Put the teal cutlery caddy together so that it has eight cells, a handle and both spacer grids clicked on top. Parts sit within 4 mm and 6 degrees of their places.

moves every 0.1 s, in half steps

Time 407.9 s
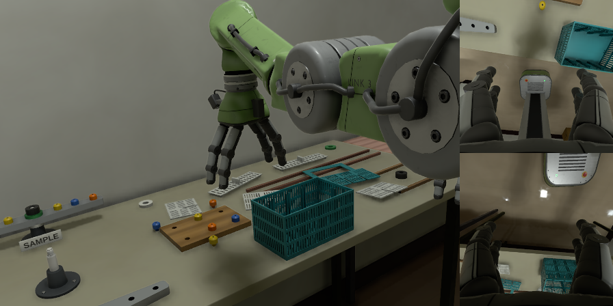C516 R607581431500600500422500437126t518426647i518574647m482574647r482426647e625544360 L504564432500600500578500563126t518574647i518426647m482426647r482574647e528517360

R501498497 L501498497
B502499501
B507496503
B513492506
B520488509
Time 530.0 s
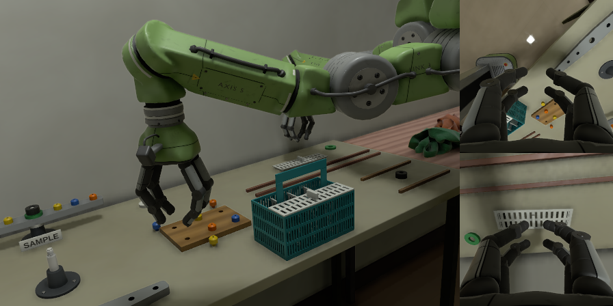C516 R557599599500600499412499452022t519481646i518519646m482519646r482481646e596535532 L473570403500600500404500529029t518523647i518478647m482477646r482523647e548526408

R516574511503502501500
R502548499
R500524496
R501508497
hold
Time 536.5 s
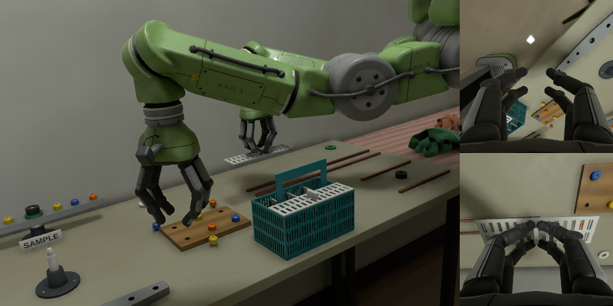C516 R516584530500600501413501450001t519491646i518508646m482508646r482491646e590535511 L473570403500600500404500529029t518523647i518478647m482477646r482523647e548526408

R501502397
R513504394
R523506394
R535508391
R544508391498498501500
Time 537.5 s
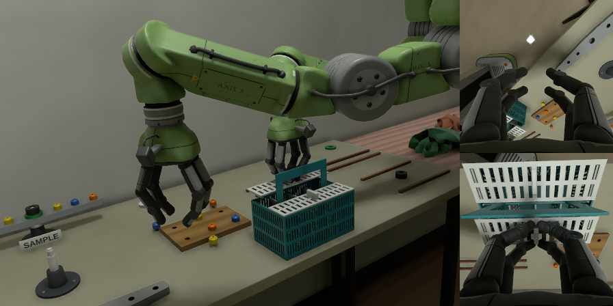C516 R530587478499600501415500448002t519491646i518509646m482508646r482491646e601541504 L473570403500600500404500529029t518523647i518478647m482477646r482523647e548526408

hold
R501498502
hold
hold
hold
R503498503
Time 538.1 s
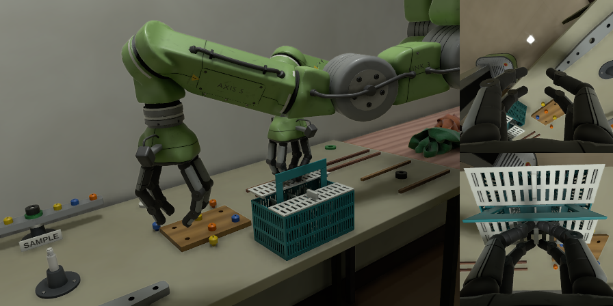C516 R530587478500600501415500448002t519491646i518509646m482508646r482491646e601541503 L473570403500600500404500529029t518523647i518478647m482477646r482523647e548526408

hold
Rt499512494i501483491m501482491r501518491
Ri501483491m501482491r501518491
Ri501483492m501482491r501518491
Ri501483492m501482491r501518491
R503500501i501483492m501482491r501518491
R504502498i501483491m501482491r501518491
R505506496i501483491m501482491r501518491
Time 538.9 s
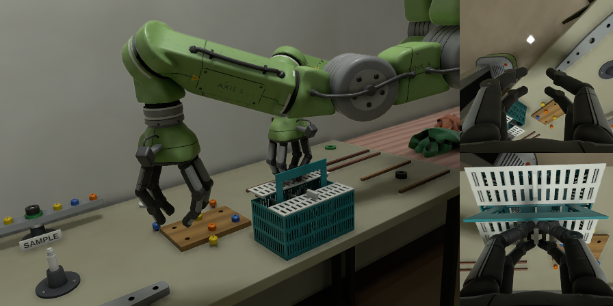C516 R530587478500600501415500448002t519491646i518509646m482508646r482491646e601541504 L473570403500600500404500529029t518523647i518478647m482477646r482523647e548526408

R508510492502500499500i501483492m501482491r501518491e502496499 Le498502501
R509510492i501483492m501482491r501518491
R508508492i501483492m501482491r501518491
R505508496i501483492m501482491r501518491
R504510498i501483491m501482491r501518491
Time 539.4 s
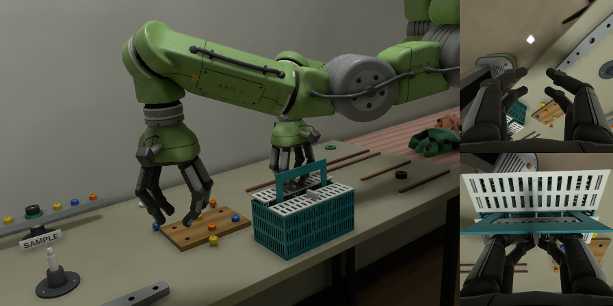C516 R532590476500600502415501448002t519491646i518509646m482508646r482491646e602541503 L473570403500600500404500529029t518523647i518478647m482477646r482523647e548526408

R503512501i501483491m501482491r501518491
R501512502i501483492m501482491r501518491
R501512502i501483492m501482491r501518491
R503514501i501483492m501482491r501518491
R503520503500500500500i501483492m501482491r501518491
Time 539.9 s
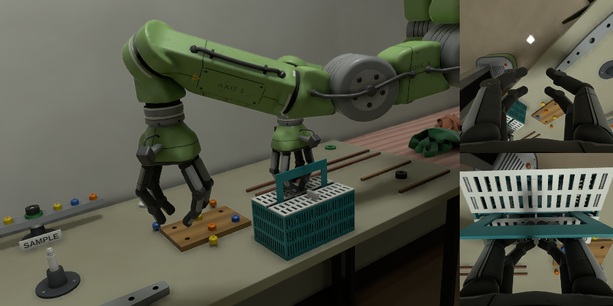C516 R531592476500600501415500448002t519491646i518508646m482508646r482491646e602542504 L473570403500600500404500529029t518523647i518478647m482477646r482523647e548526408

R503528503i501483492m501482491r501518491
R503530503
R503532503
hold
hold
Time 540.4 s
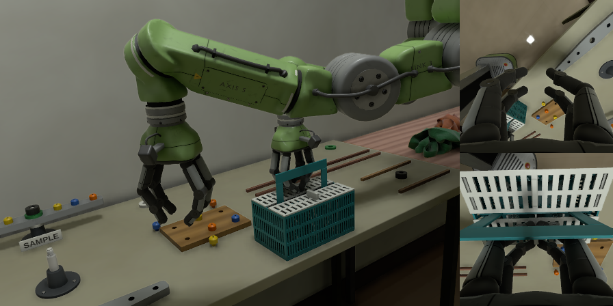C516 R531592476500600500415500448002t519491645i518508645m482508645r482491645e602542503 L474570403500600500404500529029t518523647i518478647m482477646r482523647e548526408

R503522503
R503514503t500509496i500487494m500486494r500515494
R503506503t500503499i500495498m500495498r500505498
R503500503t500499500i500501500m500501500r500499500
R503498503t500499500r500499500
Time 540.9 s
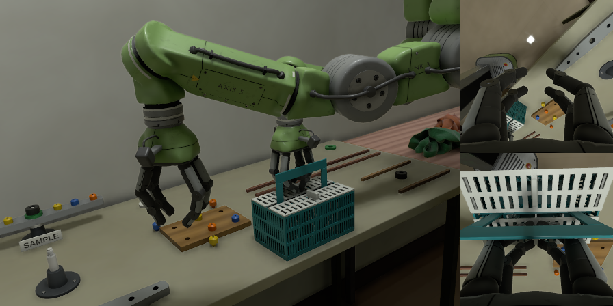C516 R531592476501600501415501448003t519490646i518509646m482509646r482490646e602542503 L473570403500600500404500529029t518523647i518478647m482477646r482523647e548526408

R503498503r500501500
R503494503r500500499
R503484501t500497500i500503500m500503500r500497500
R503460501t500488500i500512500m500513500r500488500
R501438502t499481500i500520500m500520500r500483500
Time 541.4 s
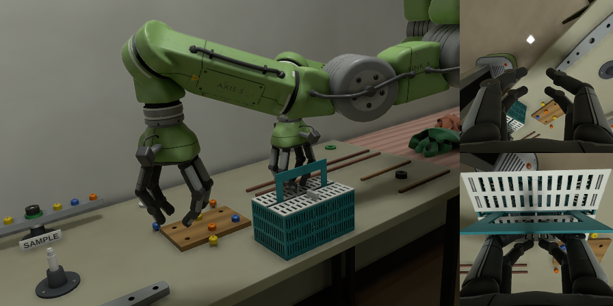C516 R531588476500600501415501448012t519485646i518513646m482513646r482486646e602541503 L473570403500600500404500529029t518523647i518478647m482477646r482523647e548526408

R497418508t499481501i500520501m500521501r500481501
R492410517t500489501m500513501
R486416528
R482432534t500499500m500502500
R486458528
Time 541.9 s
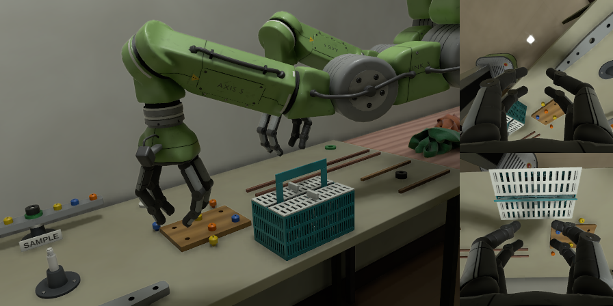C516 R529569480500600501415500448050t519467647i518532647m482532647r482468647e598529503 L473570403500600500404500529029t518523647i518478647m482477646r482523647e548526408

R492480517
R497494508
hold
hold
hold
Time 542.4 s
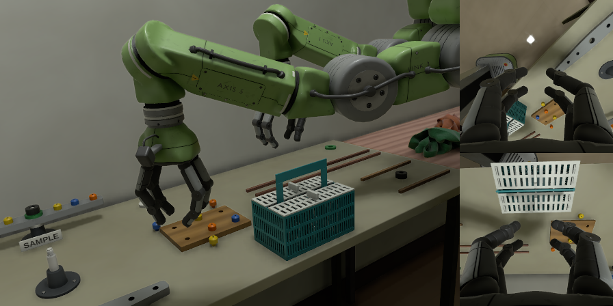C516 R527565484500600501415501448050t518467647i518533647m482533647r482467647e597527503 L473570403500600500404500529029t518523647i518478647m482477646r482523647e548526408

hold
hold
R503500501
hold
hold
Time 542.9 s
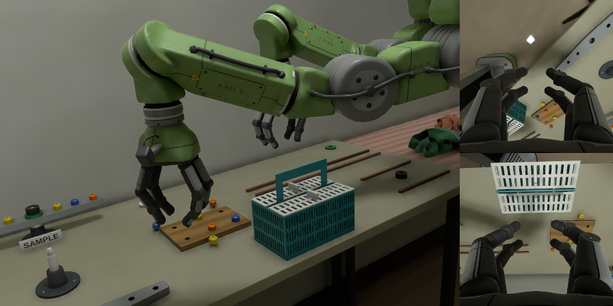C516 R527565484500600501415501448050t518467647i518533647m482533647r482467647e597527503 L473570403500600500404500529029t518523647i518478647m482477646r482523647e548526408

done
